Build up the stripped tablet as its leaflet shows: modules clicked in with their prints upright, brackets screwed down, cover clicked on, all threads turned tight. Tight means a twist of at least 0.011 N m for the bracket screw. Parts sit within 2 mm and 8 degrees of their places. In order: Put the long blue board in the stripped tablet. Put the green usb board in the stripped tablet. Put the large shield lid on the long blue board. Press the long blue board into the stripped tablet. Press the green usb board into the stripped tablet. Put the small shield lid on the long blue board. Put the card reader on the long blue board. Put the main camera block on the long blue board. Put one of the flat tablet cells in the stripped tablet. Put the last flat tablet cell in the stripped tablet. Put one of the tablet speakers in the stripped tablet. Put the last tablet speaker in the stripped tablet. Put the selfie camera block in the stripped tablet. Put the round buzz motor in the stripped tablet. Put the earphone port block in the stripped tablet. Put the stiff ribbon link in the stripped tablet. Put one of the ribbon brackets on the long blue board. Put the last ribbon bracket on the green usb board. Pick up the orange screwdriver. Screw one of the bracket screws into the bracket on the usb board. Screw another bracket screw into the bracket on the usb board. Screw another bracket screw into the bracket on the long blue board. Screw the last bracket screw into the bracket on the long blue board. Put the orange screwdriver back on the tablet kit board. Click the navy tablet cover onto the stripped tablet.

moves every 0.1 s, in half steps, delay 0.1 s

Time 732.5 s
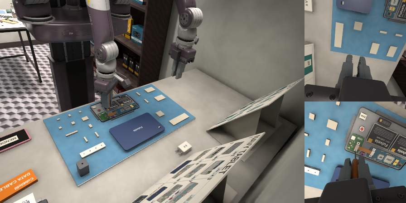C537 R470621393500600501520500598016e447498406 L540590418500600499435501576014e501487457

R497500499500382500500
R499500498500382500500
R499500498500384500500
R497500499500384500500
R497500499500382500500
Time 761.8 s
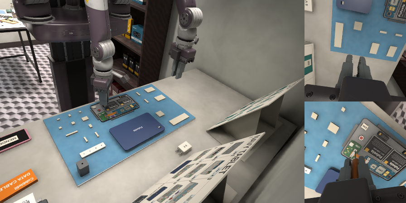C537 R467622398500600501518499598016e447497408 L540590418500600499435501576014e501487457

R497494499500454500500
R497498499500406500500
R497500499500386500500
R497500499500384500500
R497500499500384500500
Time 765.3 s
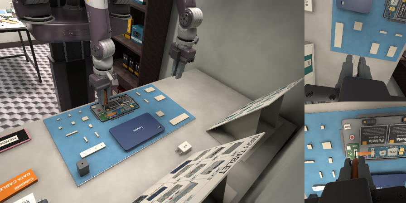C537 R466621398499600501568500574016e447497408 L540590418500600499435501576014e501487457

R496504500
R496510500500498500500
hold
R498502501499508498500
R498504501501550497500
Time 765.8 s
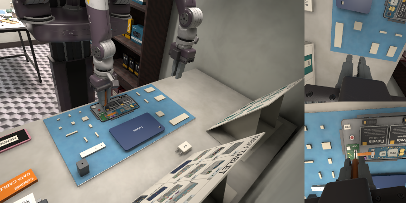C537 R466622398499600500567500574016e447497408 L540590418501600499435501576014e501487457

R498504501502594499500
R497504499502614499500
R498504501500620500500
R497504499500620500500
R497504499500620500500
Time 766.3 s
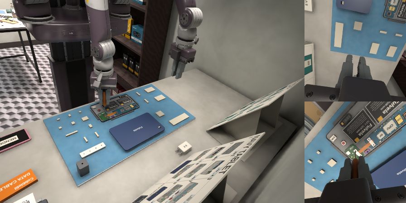C537 R467622398500600501600500502016e447497408 L540590418500600499435501576014e501487457

R497504499500618500500
R497504499500620500500
R497504499500620500500
R496504498500620500500
R496504498500618500500
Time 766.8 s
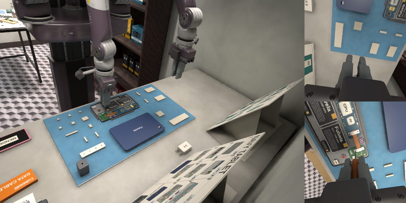C537 R467622398499600500545500411016e448498408 L540590418501600499435501576014e501487457

R494504499500620500500
R494504499500620500500
R494504499500620500500
R494504499500618500500
R493504500500618500500
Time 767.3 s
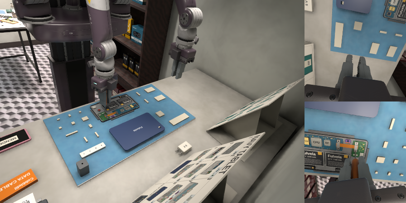C537 R468622397499600500439500421016e448498408 L540590418501600499435501576014e501487457

R493504500500620500500
R493504500500620500500
R493504500500618500500
R493504500500620500500
R493504500500620500500
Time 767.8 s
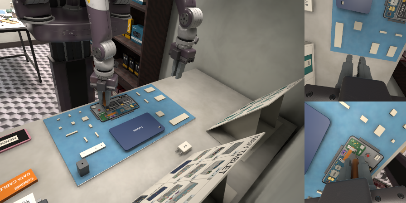C537 R467622397499600500402499520016e447498408 L540590418500600499435501576014e501487457

R494504502500618500500
R494504502500618500500
R494504502500620500500
R494504502500620500500
R495502503500612500500
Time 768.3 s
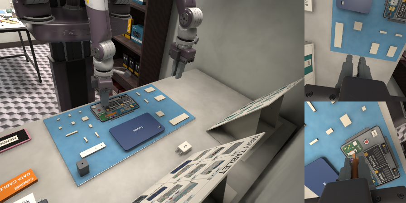C537 R467622397499600501476499597016e447498408 L540590418501600499435501576014e501487457

R495498503500570500500
R496494500500516500500
R497492499500454500500
R497496499500406500500
R497500499500386500500
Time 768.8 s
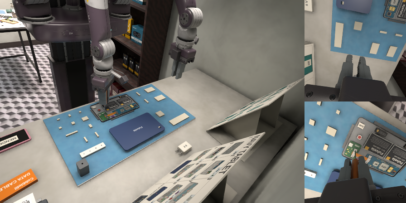C537 R467621397499600501514499599016e447497408 L540590418500600499435501576014e501487457

R497500499500384500500
R497500499502382499500
R497500499502382499500
R497500499500382500500
R497500499500382500500
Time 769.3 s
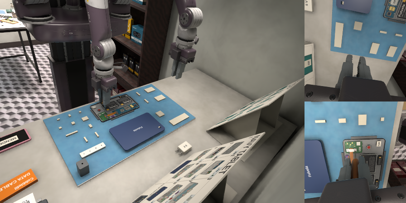C537 R467621397499600501418499557016e447497408 L540590418500600499435501576014e501487457

R498502501500382500500
R498502501500384500500
R498500501500382500500
R497500502500382500500
R497500502500382500500
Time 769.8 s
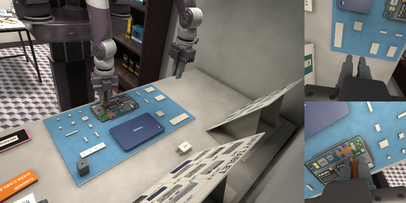C537 R467621397499600500413499450016e447497409 L540590418500600499435501576014e501487457

R497500502500382500500
R497500502500382500500
R497500502500382500500
R496500500500382500500
R496500500500382500500
